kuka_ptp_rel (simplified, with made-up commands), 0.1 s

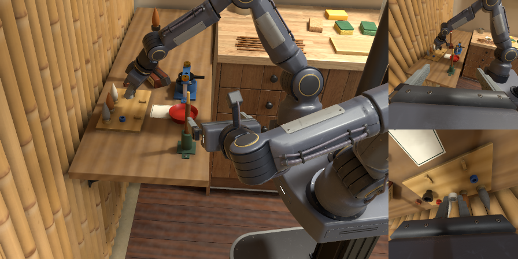R joints 0 35 -12 87 -38 35 46, 602 -349 86, 39 -24 -89, 52 85 0, 21. L joints 17 9 7 97 49 84 72, 420 151 325, 5 -94 -33, -100 -5 -1, 110. Torso joints 501. Base. Camera 611 853 860, -16 -77 -61, -99 17 4

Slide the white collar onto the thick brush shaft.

R: PTP_REL {A1 -1.74, A2 -2.89, A3 0.50, A4 2.66, A5 -0.34, A6 1.01, A7 -0.83}
R: GRIP(0.2)
